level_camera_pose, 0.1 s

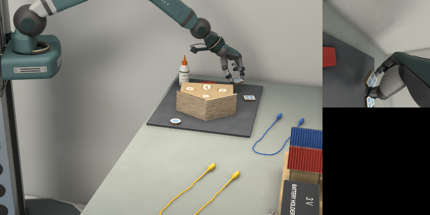R 289 699 1880, 27 88 -38, 83 -2 56, 21, tips 15 21 125, 15 70 125, 6 44 67. Base. Camera 762, 0 40 92, 100 -1 0
R572675720527588462583498556021t500500500i500500500m500500500 B500500500

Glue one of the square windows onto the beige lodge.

R563667713519592466589498545005t500505499i501494499m500500501
